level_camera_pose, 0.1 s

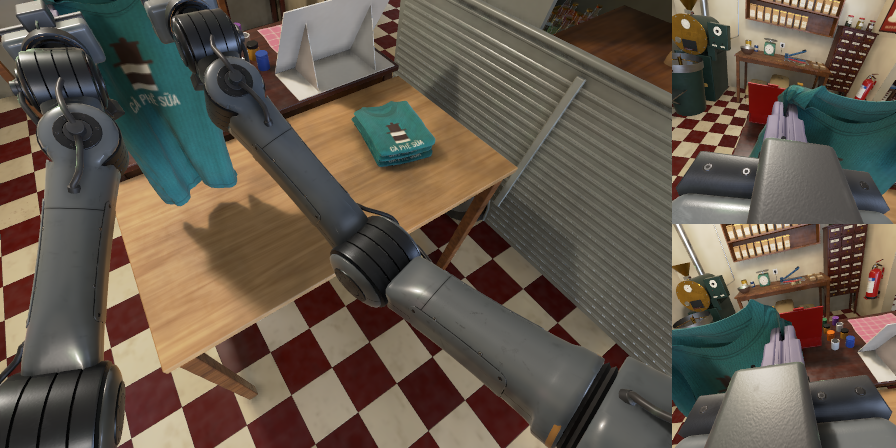R -279 222 608, -53 3 84, 85 0 53, 4. L -425 223 518, -53 3 85, 85 0 53, 4. Base. Head -32 56. Camera 1506, 0 83 56, 100 0 0
R430555402447503584585500553004 L394556380447503585585500553004 B500500500 E500500

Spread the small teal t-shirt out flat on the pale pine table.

R429557405447501585585500553001 L392557382446502584584500554001
